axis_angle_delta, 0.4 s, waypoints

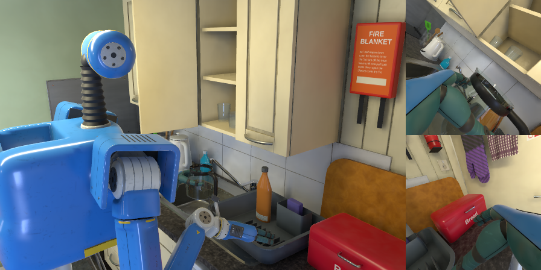R 494 -166 1116, 77 33 -54, 40 -92 0, 96, tips 15 -12 123, 21 106 124, 4 106 125. L 526 224 1166, 88 -47 -8, -48 -88 0, 96, tips 14 13 122, 21 -110 121, 4 -114 121. Base. Camera -202 -943 1766, 52 81 -28, 84 -54 -2

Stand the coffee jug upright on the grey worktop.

right position: 0.0 -0.3 -0.1; thumb: 0.0 0.0 0.0; index: 0.0 0.0 0.0
left position: -0.1 -0.4 0.2; rotation: 0.30 0.59 -0.75 0.5; thumb: 0.2 -2.3 0.3; index: -0.1 2.3 0.5; middle: 0.1 1.7 0.3
base: -0.2 2.7 0.0
